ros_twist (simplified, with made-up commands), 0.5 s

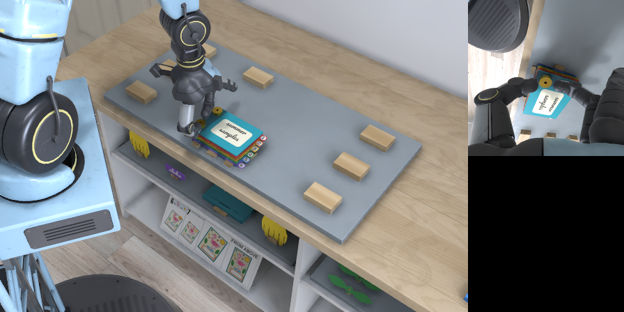R 406 205 69, 8 1 -100, 64 76 5, 27, tips 0 -26 158, 30 122 159, 0 24 160, -30 125 157. Camera 183 -741 973, 21 66 -72, 95 -31 0

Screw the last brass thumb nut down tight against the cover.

twist: {linear: {x: -0.004, y: 0.004, z: 0.000}, angular: {x: -0.13, y: 0.03, z: 2.09}}
gripper: {position: 0.027}
thumb: {thumb_x: 0.000, thumb_y: 0.000, thumb_z: 0.000}
index: {index_x: 0.000, index_y: 0.000, index_z: 0.000}
middle: {middle_x: 0.000, middle_y: 0.000, middle_z: 0.000}
ring: {ring_x: 0.000, ring_y: 0.000, ring_z: 0.000}
